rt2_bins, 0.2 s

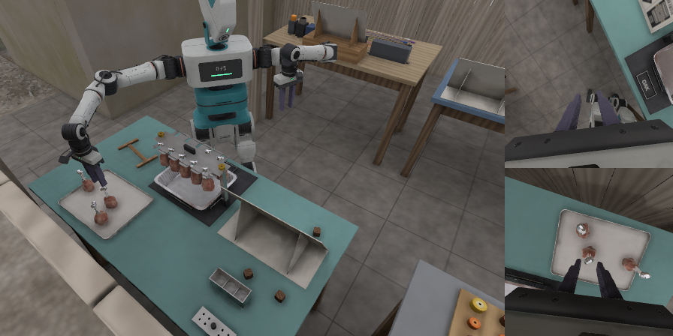R 505 -589 168, 0 0 -100, -66 -75 0, 39. L 341 269 300, 0 0 -100, 33 -94 0, 38. Base. Camera 1490 -151 1091, -70 15 -70, 22 97 -1

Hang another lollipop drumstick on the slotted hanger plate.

0 127 129 111 128 128 130 178 128 128 128 128 128 128 179 128 128 128
